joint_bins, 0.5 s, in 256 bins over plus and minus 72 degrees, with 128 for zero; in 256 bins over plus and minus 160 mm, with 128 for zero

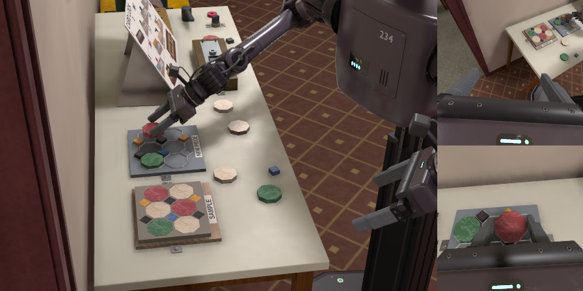R joints -47 50 20 121 -3 -41 -114, 440 -465 917, 72 -32 -62, -41 -91 0, 57. L joints -1 106 18 94 -64 51 -120, 496 370 1249, 37 -64 -68, -86 -51 1, 110. Torso joints 781. Base. Camera 1148 917 1920, -46 -68 -57, -83 55 0

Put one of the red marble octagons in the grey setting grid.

129 128 129 121 127 134 129 114 128 128 128 128 128 128 128 255 128 128 128 128
